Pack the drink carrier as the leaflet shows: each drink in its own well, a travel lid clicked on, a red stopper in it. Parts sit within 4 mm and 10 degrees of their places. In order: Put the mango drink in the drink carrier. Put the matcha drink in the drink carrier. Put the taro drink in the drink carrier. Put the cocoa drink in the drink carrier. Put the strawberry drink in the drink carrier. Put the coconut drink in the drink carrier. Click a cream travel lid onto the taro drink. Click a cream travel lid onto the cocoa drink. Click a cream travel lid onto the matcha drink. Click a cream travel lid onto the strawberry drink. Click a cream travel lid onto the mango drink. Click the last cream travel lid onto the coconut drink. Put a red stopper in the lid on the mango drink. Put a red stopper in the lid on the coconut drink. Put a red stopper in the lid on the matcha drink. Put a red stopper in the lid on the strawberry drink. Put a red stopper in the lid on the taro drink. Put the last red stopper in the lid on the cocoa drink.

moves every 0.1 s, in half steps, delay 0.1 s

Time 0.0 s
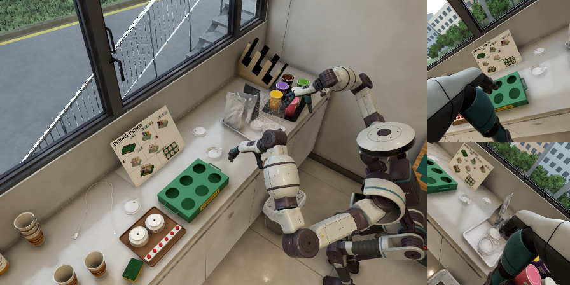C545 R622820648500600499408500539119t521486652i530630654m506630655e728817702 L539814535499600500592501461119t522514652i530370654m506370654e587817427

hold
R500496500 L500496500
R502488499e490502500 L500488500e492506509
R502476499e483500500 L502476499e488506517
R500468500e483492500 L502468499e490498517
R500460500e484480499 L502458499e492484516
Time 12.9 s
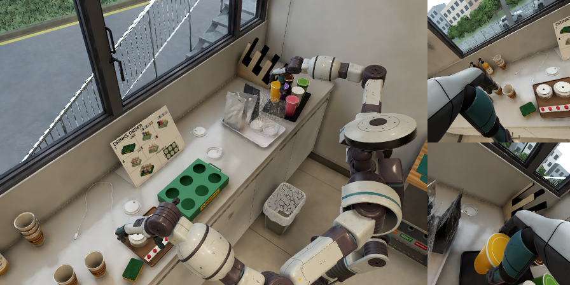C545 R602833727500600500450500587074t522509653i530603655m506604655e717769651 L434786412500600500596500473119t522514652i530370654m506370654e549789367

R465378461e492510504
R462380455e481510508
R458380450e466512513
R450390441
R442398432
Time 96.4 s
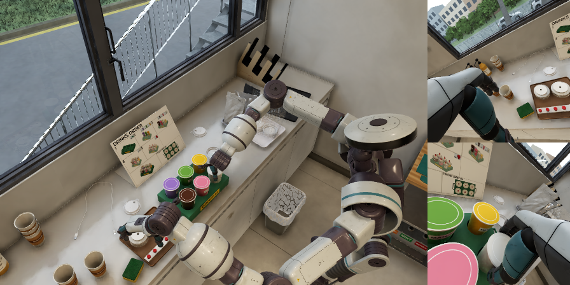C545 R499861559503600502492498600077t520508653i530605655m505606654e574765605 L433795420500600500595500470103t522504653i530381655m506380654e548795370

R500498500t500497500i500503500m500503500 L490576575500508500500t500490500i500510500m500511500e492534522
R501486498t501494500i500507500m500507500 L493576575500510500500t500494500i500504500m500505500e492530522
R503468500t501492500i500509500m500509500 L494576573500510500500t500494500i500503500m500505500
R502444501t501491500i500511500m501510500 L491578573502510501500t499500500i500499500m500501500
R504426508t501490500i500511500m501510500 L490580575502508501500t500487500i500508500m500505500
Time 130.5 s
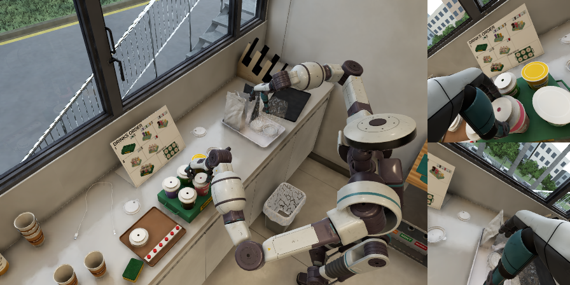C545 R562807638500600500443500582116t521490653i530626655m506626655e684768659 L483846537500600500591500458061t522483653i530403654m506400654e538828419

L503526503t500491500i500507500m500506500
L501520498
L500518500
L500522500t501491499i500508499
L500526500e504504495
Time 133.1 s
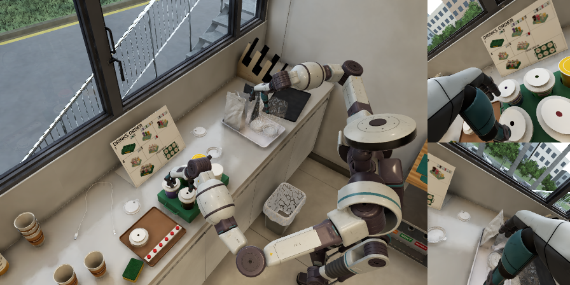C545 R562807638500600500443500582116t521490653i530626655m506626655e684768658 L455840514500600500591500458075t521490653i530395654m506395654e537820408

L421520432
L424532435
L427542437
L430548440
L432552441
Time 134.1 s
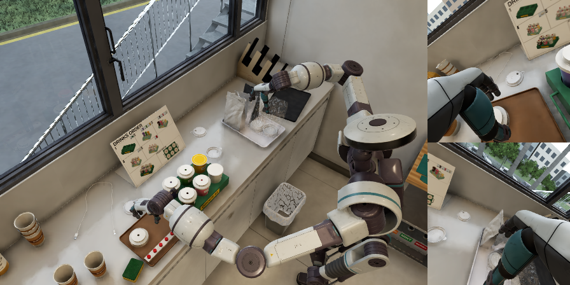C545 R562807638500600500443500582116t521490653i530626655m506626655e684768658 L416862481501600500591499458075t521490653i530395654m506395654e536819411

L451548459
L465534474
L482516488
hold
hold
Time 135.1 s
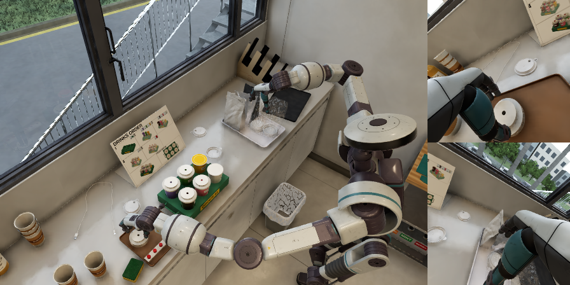C545 R562807638500600500443500582116t521490653i530626655m506626655e684768659 L406876473500600500591500458075t521490653i530395654m506395654e535820418

L500528503
L502522501
hold
hold
Lm500499500
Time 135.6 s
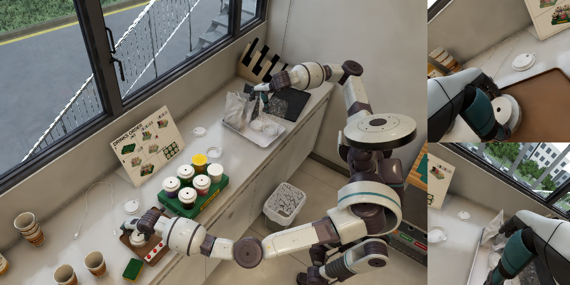C545 R562807638500600500443500582116t521490653i530626655m506626655e684768659 L406881473500600500591500458075t521490653i530394654m506395654e535822419

Lm500499501
Lt500497501i500503501m500501501
Lt500494500i500506500m500505500
Lm500505500
L501502498m500505500
Lt500499500i499500500m500501500
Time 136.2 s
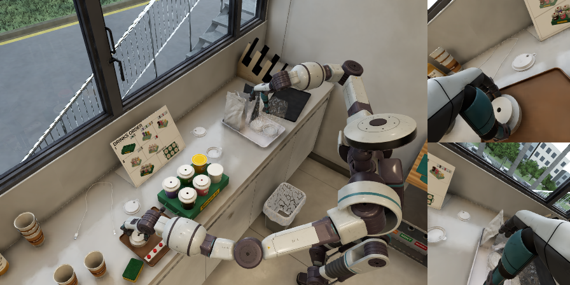C545 R562807638500600500443500582116t521490653i530626655m506626655e684768659 L406881473500600500591500458069t521487653i530400654m505397655e535822419

Lt500496500i500502500m500502500
L498498499t500493500i500504500m500503499
L498486499t500490500i500506500m500504499
L499470502i500505500
L504446508t501490500i500506500m500505500
L513430516e495476481
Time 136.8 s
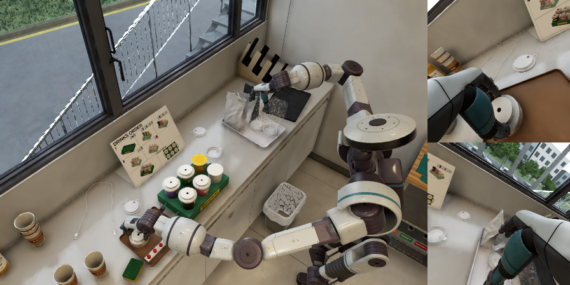C545 R562807638500600500443500582116t521490653i530626655m506626655e684768659 L407875473500600500591500458066t521485653i530401655m505397654e535820417

L526426534t501491499i500507499e498480477
L536432553e500488482
L548442568
L551440573
L553440575
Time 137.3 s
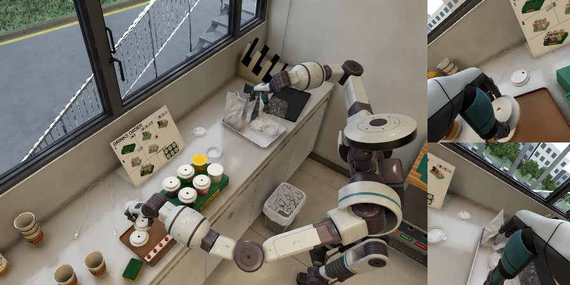C545 R562807638500600500443500582116t521490653i530626655m506626655e684768658 L415858486499600500591500458063t522484653i530402654m505399655e535817412

L553446575
L554452579
L555456581e493490518
L558464584
L559470585
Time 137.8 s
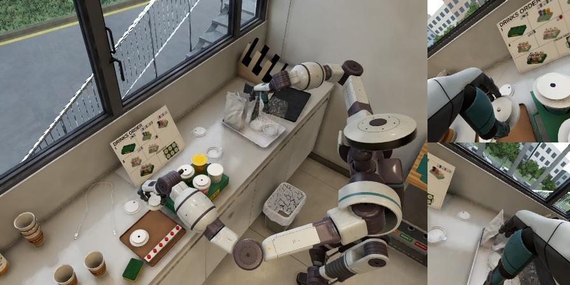C545 R562807638500600500443500582116t521490653i530626655m506626655e684768658 L430845506499600500591501458062t522483653i530403654m505399655e533816416

L561478587
L561482587
L561488587e495500540
L561492587e496498543
L562496588e497502547
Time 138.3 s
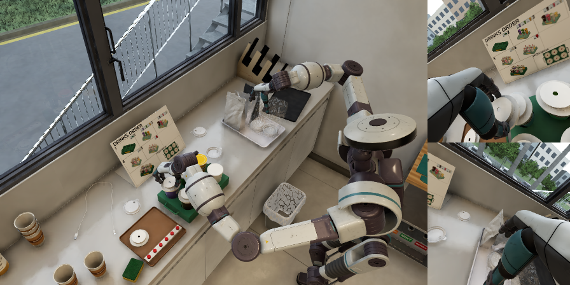C545 R562807638500600500443500582116t521490653i530626655m506626655e684768658 L447840529500600500591500458061t522483653i530403654m505400655e532817426

L564502589500502497500e498508553
L562504588e499508554
L561500589e500506557
L560498588e501504558
L559504582e504504558
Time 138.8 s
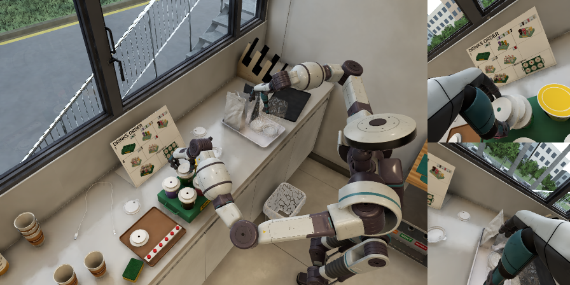C545 R562807638500600500443500582116t521490653i530626655m506626655e684768659 L463840553500600500590500457061t522482653i530403654m505400655e532818441

L549502566
L534500546
L516504524
hold
hold
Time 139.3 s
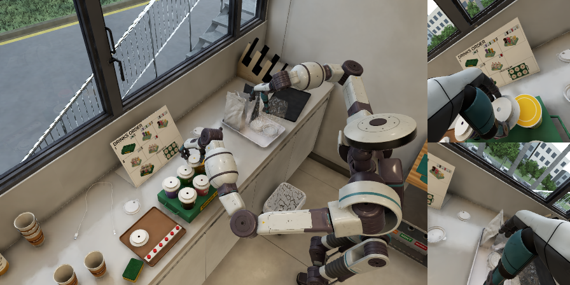C545 R562807638500600500443500582116t521490653i530626655m506626655e684768658 L473840566501600500590499457061t522482653i530403654m505400655e533819449

hold
hold
hold
L512506517
L522512536
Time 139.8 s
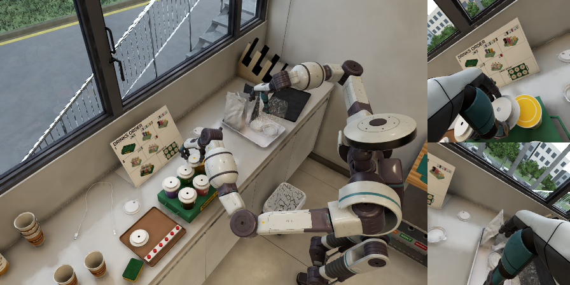C545 R562807638500600500443500582116t521490653i530626655m506626655e684768659 L473841567501600500590499457061t522482653i530403654m505400655e533819450

L529524550
L526530550
L519534537
L509532515
L502526501t500490499i500507500m500505499e503508497
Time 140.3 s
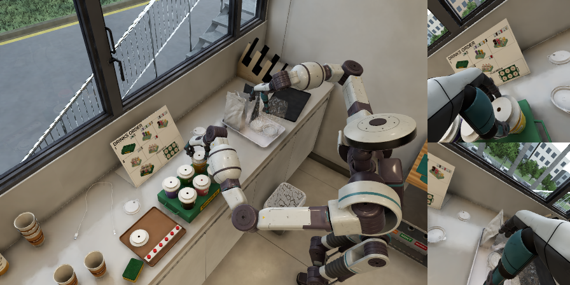C545 R562807638500600500443500582116t521490653i530626655m506626655e684768659 L479848577501600500590499457060t522482653i530403654m505400655e536823458

L500520497
L498518499
L502524501
L502526501
L500536500
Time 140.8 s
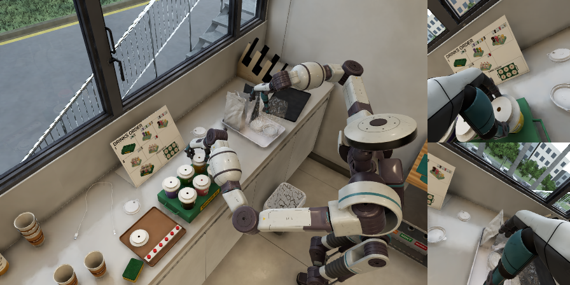C545 R563807637500600500443500582116t521490653i530626655m506626655e684768658 L479851577499600501590501457060t520483653i530402655m505403654e536824457

L498536499498500499500
hold
hold
hold
L497516500t501492500i500506500
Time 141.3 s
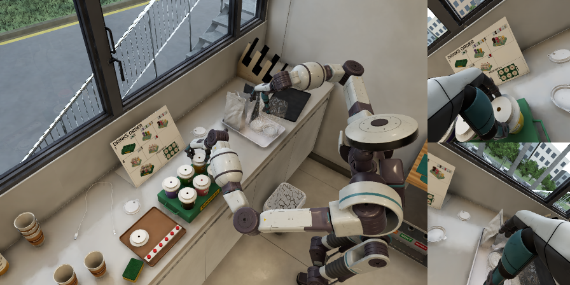C545 R563807637500600500443500582116t521490653i530626655m506626655e684768659 L479851577498600502590503457061t520484653i530402654m505403653e536825456

L497500500t500497500i500502500m500501500
L499498502t500500499i499500500m500499500
L500494500t500500499i500499500
L501478498t500501500i500499500m500499500
L498458496i500499500m500499500e492472504
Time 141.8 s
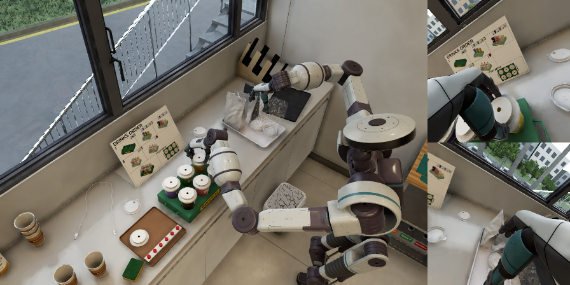C545 R562807638500600500443500582116t521490653i530626655m506626655e684768659 L479850577500600500590500457064t520486652i530400655m505402654e536824457

L492444488t500502500i500497500m500496500e487466497
L480450473t501504500i500494500m500493500e487470484
L467472452m500494501
L452490432t501502501
L444506417
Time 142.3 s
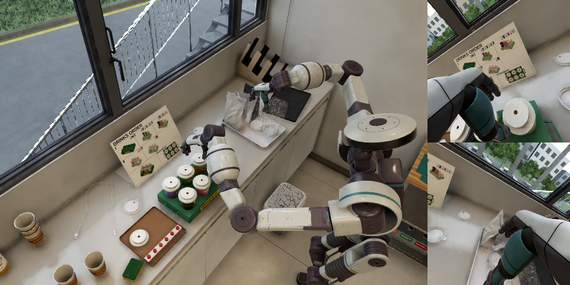C545 R562807638500600500443500582116t521490653i530626655m506626655e684768659 L472840567500600500590500457075t521490653i530395655m505395654e533818450

L439506413
L441504412m501500500e495496437
L439502413e495492437
L438500412e497492441
L440504412e501496446
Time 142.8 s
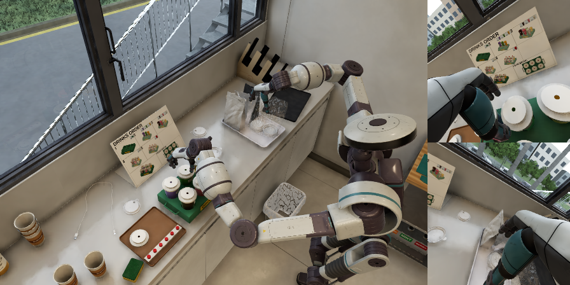C545 R562807638500600500443500582116t521490653i530626655m506626655e684768659 L456840544500600500590500457075t521490653i530395655m506394655e532818434

L439502411e502494447
L439502411e501492452
L440502412e501492454
L441502415e502492460
L446500421e502492466
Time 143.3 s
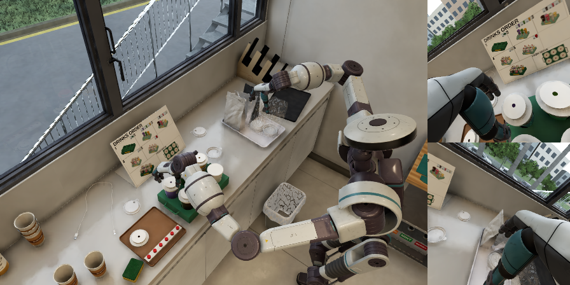C545 R562807638500600500443500582116t521490653i530626655m506626655e684768658 L440841521500600500590500457075t521490653i530395655m506394655e532816421

L451502431e503492471
L459512440
L462524445
L459542440
L452556432
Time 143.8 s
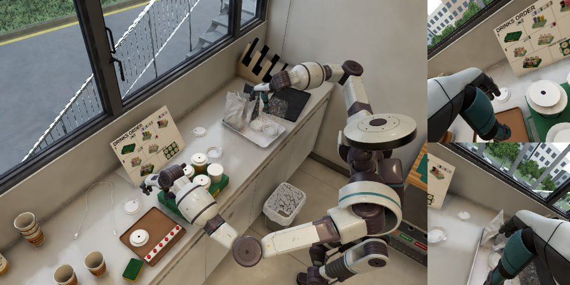C545 R562807638500600500443500582116t521490653i530626655m506626655e684768658 L428845504500600500590500457075t521490653i530394655m506394655e533815416

L451564428
L452564429
L454566431
L452566432e504506495
L454566433
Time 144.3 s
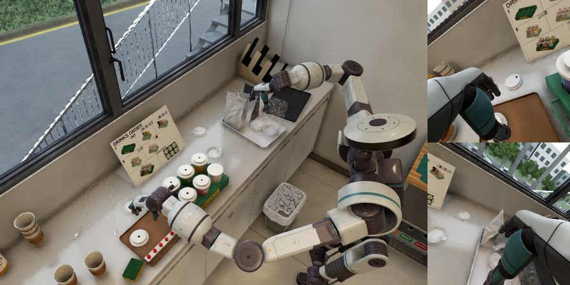C545 R562807638500600500443500582116t521490653i530626655m506626655e684768659 L415863485501600500590499457075t521490653i530394655m506394655e535819414

L455562435
L465552448
L474536463
L487516481
L497504495
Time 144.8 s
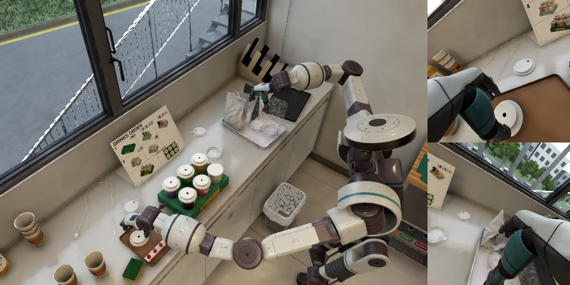C545 R562807638500600500443500582116t521490653i530626655m506626655e684768658 L406874473501600500590499457075t521490653i530394655m506394655e534819417

hold
hold
L500516500
L500532500
L500540500
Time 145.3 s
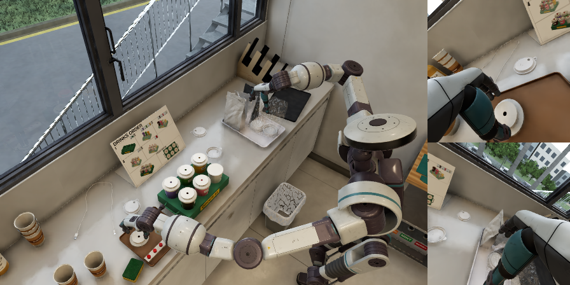C545 R562807638500600500443500582116t521490653i530626655m506626655e684768659 L406877473500600500590500457075t521490653i530394655m506394655e535820418

L500536500
L502530501
L502522501
hold
L500504497
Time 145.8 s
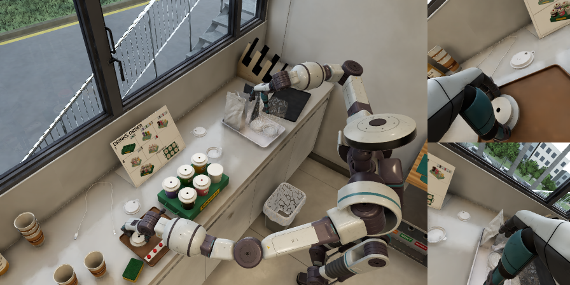C545 R562807638500600500443500582116t521490653i530626655m506626655e684768659 L406884473500600500590500457075t521490653i530394655m506395654e535823420

hold
Lm499500500
Lt500499500i500502500m499502500
Lt500496500i500505500m500505500
L500500497
Lt500496500i500505500m500505500
Lt500501500i500505500m500499500
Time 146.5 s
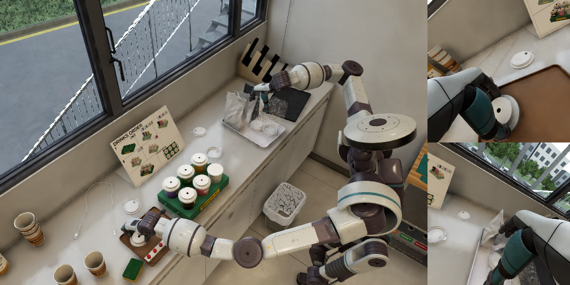C545 R562807638500600500443500582116t521490653i530626655m506626655e684768659 L406883473500600500590500457070t522488653i530399655m506397654e535823419

Lt500498500i500501500m500501500
L500500500t500494500i500502500m500502500
L500488500t500490500i500505500m500504500
L502470501
L506444505t500491499i500506499m500505499
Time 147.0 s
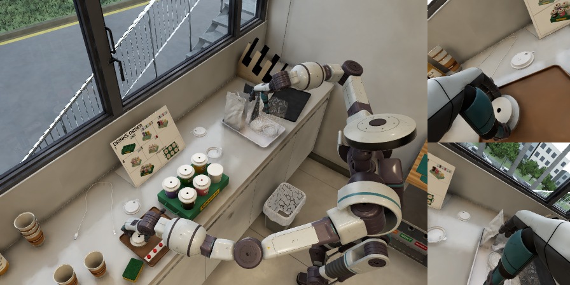C545 R562807638500600500443500582116t521490653i530626655m506626655e684768659 L407881473500600500590500457067t521486654i530401655m506397655e535822418

L515428513i500507499m500505499e499480470
L534426531t501491499m500505499e503486461
L553430546e508494460
L563436555
L567434558
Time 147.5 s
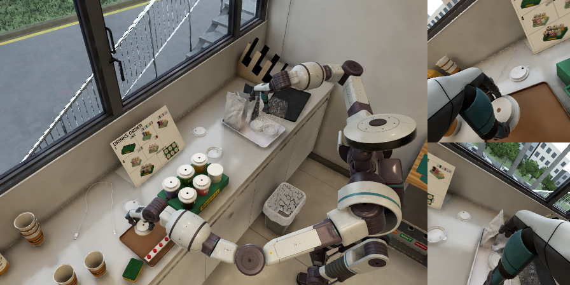C545 R562807638500600500443500582116t521490653i530626655m506626655e684768659 L417862482499600500591500458064t521485653i530402654m506399654e536819409

L568438559
L570440560
L571444564
L575452567
L576460568e497496503
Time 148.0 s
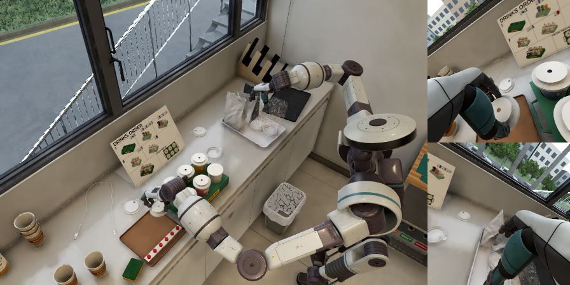C545 R562807638500600500443500582116t521490653i530626655m506626655e684768659 L436847498499600500591501458062t522484653i530403654m506400654e537820405

L578466569e496496507
L580472569e497500513
L584480572e496506520
L582488573e497510526
L582494573e496512530
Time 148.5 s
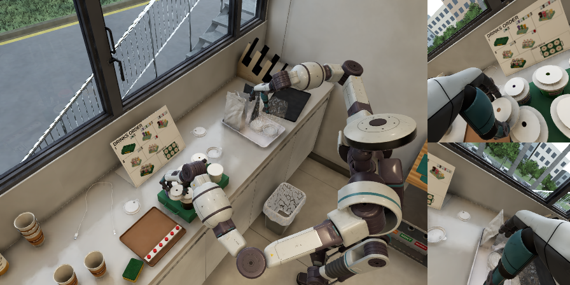C545 R562807638500600500443500582116t521490653i530626655m506626655e684768659 L458840516499600500591501458061t522483653i530403654m506400654e537820409

L582496573e496512533
L582500573e497512539
L582500573e497512541
L584500572e496512546
L584504572e498514550
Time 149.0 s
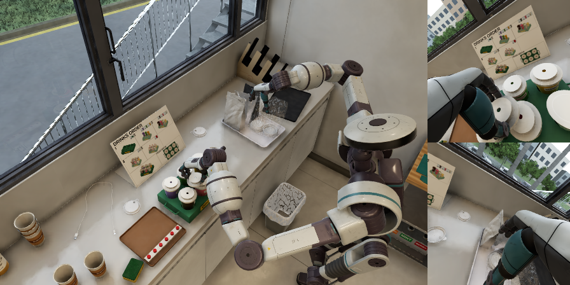C545 R562807638500600500443500582116t521490653i530626655m506626655e684768659 L480840535500600500591500457061t522483653i530403654m506400654e536824419

L578500569e498512553
L563500555e498508543
L546504538
L523500519
L506500505
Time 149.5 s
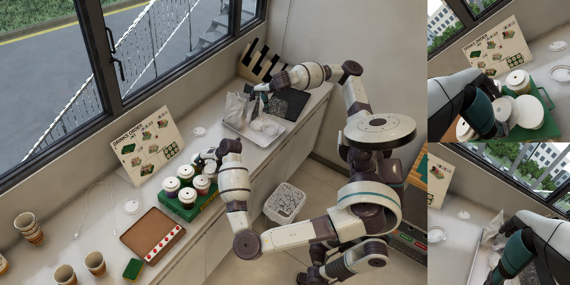C545 R562807638500600500443500582116t521490653i530626655m506626655e684768659 L495840548500600500591500457061t522483653i530403654m506400654e535826429

hold
hold
L510506519
L521514538
L529524550
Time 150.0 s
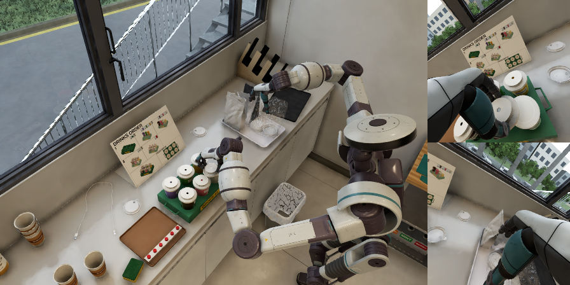C545 R562807637500600500443500582116t521490653i530626655m506626655e684768658 L497841552500600500590500457061t522483653i530403654m506400654e536827432

L527532549
L520536535
L507534516e506510508
L500526503t500491500i499506500m500505500
L498518499
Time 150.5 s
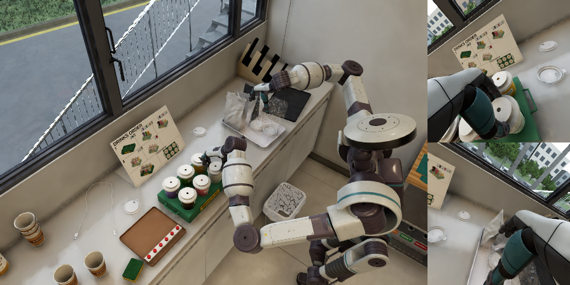C545 R562807638500600500443500582116t521490653i530626655m506626655e684768658 L501849559500600500590500457059t522482653i530403654m506403654e537830438

L501520498t500491499i500508499m500503500
L500524500i500508499
L500528500
L501534498
L500536500
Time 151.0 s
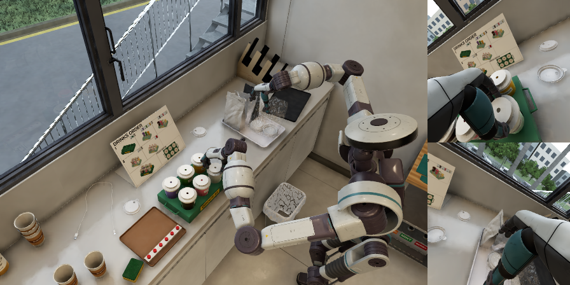C545 R563807637500600500443500582116t521490653i530626655m506626655e684768658 L501851559498600501590502457060t521484653i530403654m506404654e538832437

hold
hold
L498516499t501491500i500506500
L498500499t500497500i500502500m500501500
L498498499t500499500i499500500m499500500
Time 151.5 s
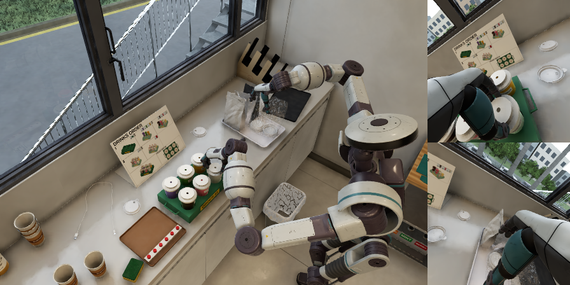C545 R563807638500600500443500582116t521490653i530626655m506626655e684768659 L501851559499600501590501457062t521485653i530402654m506403654e538832437

L500496500t500500499i500499500m500499500
L501482498
L501466498t500501500i500499500m501499500
L500456500t500503501i500497500m500497500e486472507
L499462502t500505501i500493500m500493500
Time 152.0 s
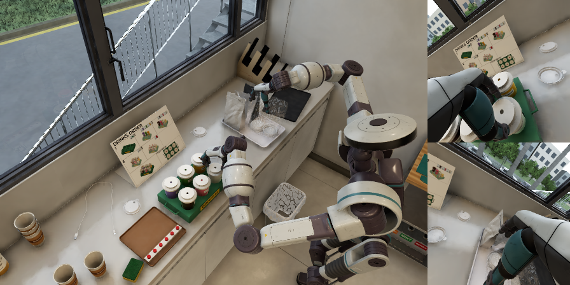C545 R562807638500600500443500582116t521490653i530626655m506626655e684768658 L501845559500600500590500457066t520487653i530400654m506401654e537829438

L499476502t501503500i500494500
L500492500t501501500m500495500
Lm500498501
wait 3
Li499498500m500501500
Lt500505501i498493501m500515495
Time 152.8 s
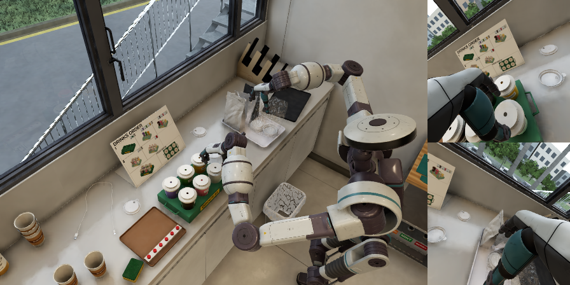C545 R562807638500600500443500582116t521490653i530626655m506626655e684768659 L501842559500600500590500457075t521490653i530394654m506395655e536827439

Lt500514501i495484501m501536477
Lt500520499i493481498m502543456
Lt500517498i494485497m502533452
Lm502515468
hold
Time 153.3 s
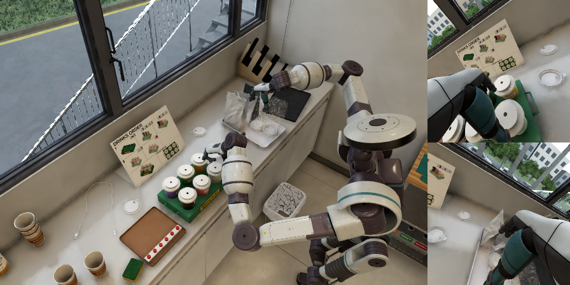C545 R562807638500600500443500582116t521490653i530626655m506626655e684768659 L501842559500600500590500457085t521513652i522370653m508445601e536827439

Lm500501493
Lm500500494
L493500489500502500500t500497501i500504501
L480500473500504500500t500494501i500507502
L465500451500508500500t500491501i500509501
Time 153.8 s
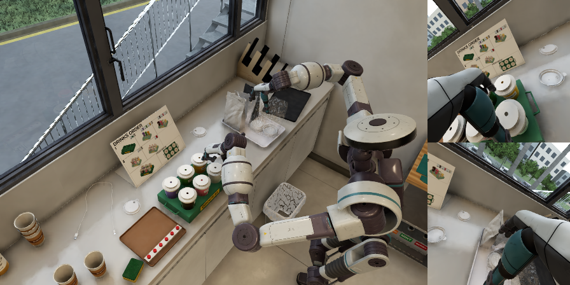C545 R562807638500600500443500582116t521490653i530626655m506626655e684768659 L499842557500600500590500456080t521510653i522374654m508446593e536827436

L451498428502514501500t500490501i500510501
L439498411503518500500t500490500i499510500e506492409
L437500407503518500500t500490500i500510500e507488407
L436498408502516501500t500490500i500510500e510488412
L437500409502516501500t500491499i500510496e514490421
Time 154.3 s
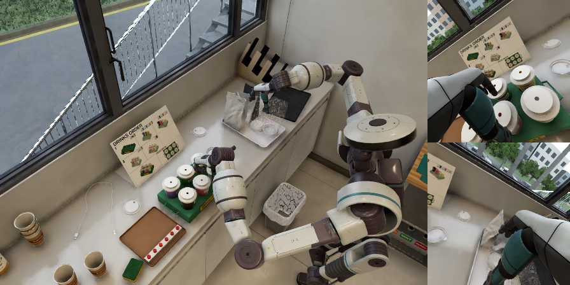C545 R562807637500600500443500582116t521490653i530626655m506626655e684768658 L484842535499600501582501443055t521494654i521391655m508446593e537825414

L436496411502518501500t501491495i501510491e514486426
L435498410503518500500t502490488i502510486
L436498408503516500500t502490484i503509485
L436500408502516501500t501493487i502509490
L437502409500516500500t501494491i502509495
